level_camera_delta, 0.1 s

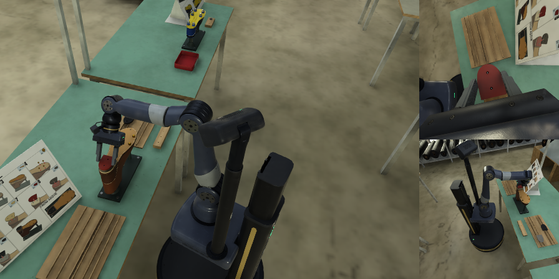R -313 1097 916, -12 85 -51, -97 0 24, 53. Base. Camera 1318, 6 72 69, 100 -8 0

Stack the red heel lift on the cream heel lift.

R500509500500500500495 B500500500
